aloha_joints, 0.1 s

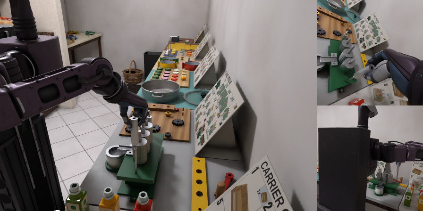R joints 96 67 -86 126 86 -58 17, 439 -146 1087, 4 2 -100, 70 71 4, 13, tips 12 26 104, 20 52 105, 5 51 105, -9 36 47, -18 35 43. Torso joints 704. Base. Camera 582 -682 1408, -12 89 -43, 99 15 2
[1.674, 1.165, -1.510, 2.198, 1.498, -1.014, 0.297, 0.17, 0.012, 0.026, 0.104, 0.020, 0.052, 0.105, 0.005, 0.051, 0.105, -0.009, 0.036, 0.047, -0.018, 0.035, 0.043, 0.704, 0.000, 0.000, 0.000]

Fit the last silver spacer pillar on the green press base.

[1.660, 1.169, -1.515, 2.204, 1.479, -1.000, 0.300, 0.00, 0.015, 0.041, 0.099, 0.018, 0.042, 0.102, 0.004, 0.046, 0.102, -0.009, 0.035, 0.047, -0.018, 0.035, 0.043, 0.704, 0.000, 0.000, 0.000]
